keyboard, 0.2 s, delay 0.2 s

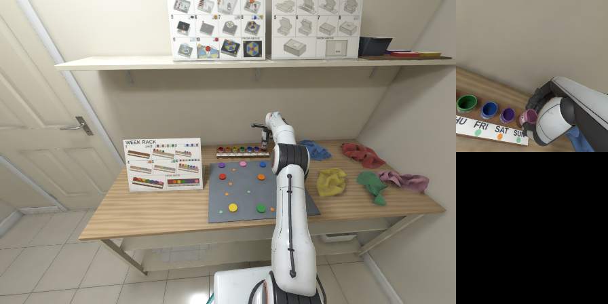R 264 647 890, 0 100 0, 24 0 97, 28, tips 22 41 176, 34 91 178, 8 90 177, -15 61 79, -31 59 72. Base. Camera 736, 0 63 78, 100 0 0

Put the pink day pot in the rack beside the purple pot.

> f3 x15
